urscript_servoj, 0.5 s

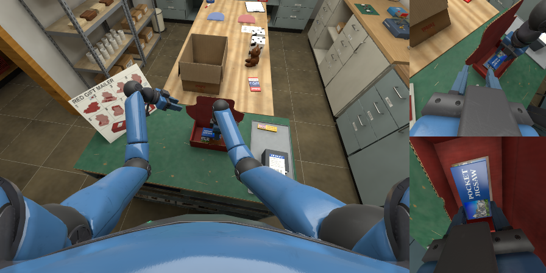R joints -15 31 64 0 -94 -65, 601 -74 77, 1 -1 -100, 98 -18 1, 56. L joints 8 30 86 44 -97 -58, 657 139 255, 30 -65 -70, -90 -44 2, 42. Torso joints 838. Base. Head 0 58. Camera 99 0 849, 53 0 -85, 0 -100 0
servoj([-0.2686, 0.5406, 1.1158, -0.0083, -1.6476, -1.1259]) # right
rq_move(102) # right
servoj([0.1331, 0.5214, 1.5014, 0.7624, -1.6856, -1.0155]) # left
rq_move(140) # left
set_torso([0.838])
set_base([0.000, 0.000, 0.0000])
set_head([0.0003, 1.0129])

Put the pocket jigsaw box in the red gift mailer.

servoj([-0.2621, 0.5690, 0.9279, 0.0023, -1.4949, -1.1318]) # right
rq_move(130) # right
servoj([0.1332, 0.5222, 1.4992, 0.7628, -1.6852, -1.0163]) # left
set_base([0.000, 0.000, -0.0001])
